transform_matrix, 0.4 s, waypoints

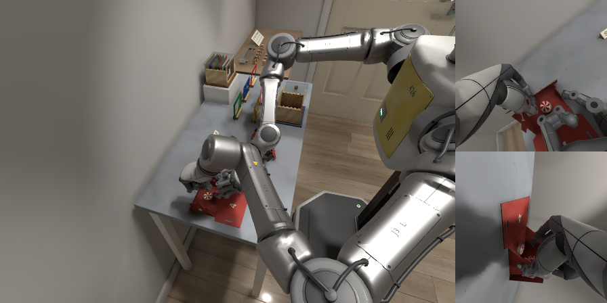R 603 234 43, 82 18 -54, -21 98 0, 31, tips 13 18 134, 16 83 135, 7 47 80, -11 44 72. L 639 271 65, -13 1 -99, -99 5 13, 0, tips 19 -49 122, 19 -66 122, 7 -48 68, -11 -47 60. Base. Camera 432 631 678, 21 -64 -74, -96 -27 -4
right matrix: -0.532 -0.209 0.821 0.603 -0.111 0.978 0.177 0.234 -0.839 0.003 -0.544 0.043; gripper: 0.031; thumb: 0.013 0.018 0.134; index: 0.016 0.083 0.135; middle: 0.007 0.047 0.080; ring: -0.011 0.044 0.072
left matrix: -0.054 -0.990 -0.134 0.639 -0.999 0.054 0.010 0.271 -0.003 0.134 -0.991 0.065; gripper: 0.000; thumb: 0.019 -0.049 0.122; index: 0.019 -0.066 0.122; middle: 0.007 -0.048 0.068; ring: -0.011 -0.047 0.060
base: 0.000 0.000 0.000

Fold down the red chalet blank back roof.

right matrix: -0.532 -0.209 0.820 0.600 -0.112 0.978 0.177 0.234 -0.839 0.003 -0.544 0.043; thumb: 0.013 0.017 0.134
left matrix: -0.053 -0.988 -0.142 0.636 -0.999 0.052 0.010 0.272 -0.003 0.143 -0.990 0.060; thumb: 0.022 -0.057 0.117; index: 0.019 -0.062 0.122; ring: -0.011 -0.046 0.061
